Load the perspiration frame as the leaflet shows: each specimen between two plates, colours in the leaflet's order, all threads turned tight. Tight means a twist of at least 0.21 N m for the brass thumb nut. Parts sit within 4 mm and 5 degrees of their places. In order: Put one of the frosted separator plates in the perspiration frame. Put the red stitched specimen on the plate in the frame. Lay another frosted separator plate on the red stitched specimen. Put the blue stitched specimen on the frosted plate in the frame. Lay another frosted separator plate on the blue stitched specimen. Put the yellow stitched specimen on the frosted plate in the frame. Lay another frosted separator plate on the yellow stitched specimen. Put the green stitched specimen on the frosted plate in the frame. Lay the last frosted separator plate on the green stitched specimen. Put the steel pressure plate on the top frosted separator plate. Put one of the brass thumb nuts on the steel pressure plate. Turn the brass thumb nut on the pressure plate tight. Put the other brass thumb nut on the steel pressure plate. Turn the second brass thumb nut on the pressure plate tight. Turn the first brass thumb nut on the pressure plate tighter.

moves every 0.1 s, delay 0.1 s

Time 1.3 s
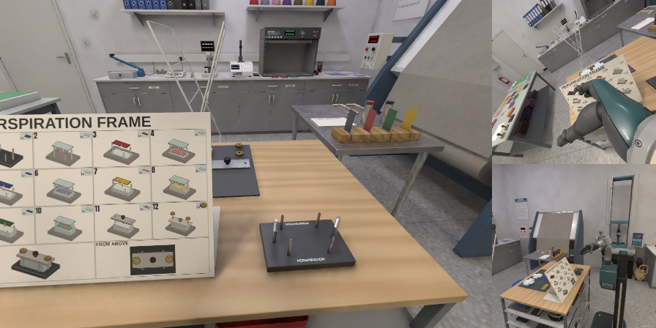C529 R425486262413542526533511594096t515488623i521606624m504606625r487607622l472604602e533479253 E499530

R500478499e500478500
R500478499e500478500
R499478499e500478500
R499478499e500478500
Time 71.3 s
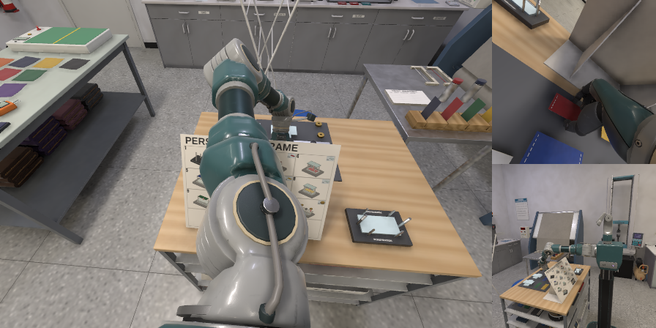C550 R533653375500600499491499400024t515519625i515572625m506543574r490540566l479539559e494550354 E414550

Rt501509498i501490498m500500497r500500497l500500497
Rl501500497
Ri500492499m500500497r500500497
Rt500509499i500495499m500500497r500500497l501501498
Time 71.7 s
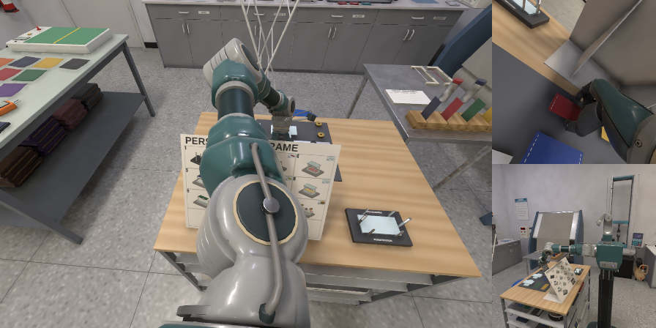C550 R533653375500600500491500400020t515520624i516566624m506543571r490540564l479539557e493550354 E414550

Rt500508499i500497500m500500497l500500498
Rm500500497r500500497l500500498
Rt500501501i499508502m500500506r500500505l500499504
Rr500501504
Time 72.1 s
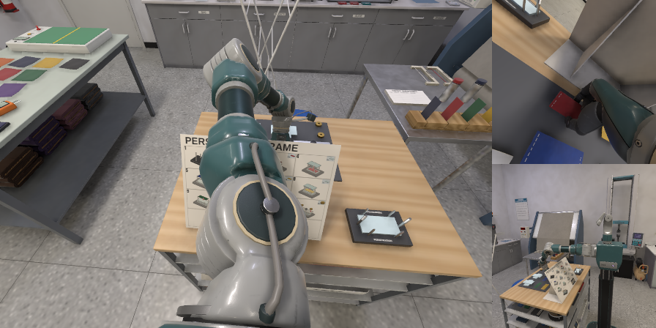C550 R533653375500600499491499400011t515526623i516561624m506543568r490540560l479540554e493550354 E414550

R500499499500500500500t500498501i499507501r500501504
Ri499504501r500500502
Rt500498501i499503500l500500501
hold
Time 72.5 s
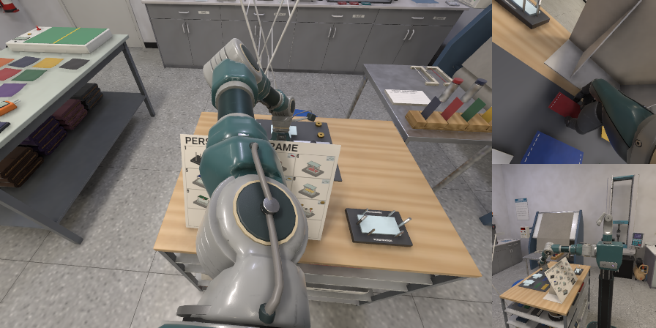C550 R533653375500600499491499400016t515525624i515569626m506543574r490540566l479539559e493550354 E414550

R500499499
Rt500498500
Ri500499500
hold
